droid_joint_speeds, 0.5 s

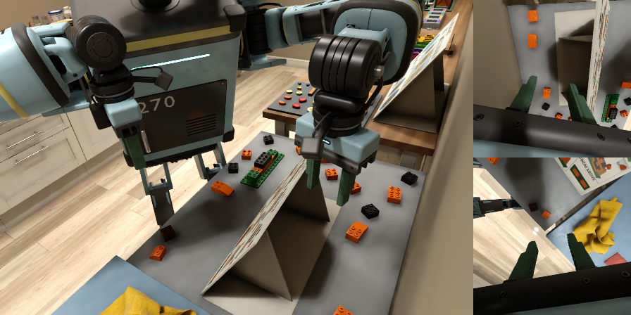R joints 120 36 -75 133 -73 100 0, 319 -122 320, 0 0 -100, 99 17 0, 48. L joints 130 33 -101 92 105 -88 -11, 526 164 293, -2 -1 -100, -93 -36 2, 48. Torso joints 432. Base. Camera 857 -88 652, -78 24 -58, 34 94 -8

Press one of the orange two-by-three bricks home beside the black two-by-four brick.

[-0.01, 0.00, -0.01, 0.00, -0.01, -0.01, 0.00, 0.57, -0.47, -0.20, -0.17, -0.54, -0.25, 0.40, -0.17, 0.56, 0.003, 0.000, 0.000, 0.000]
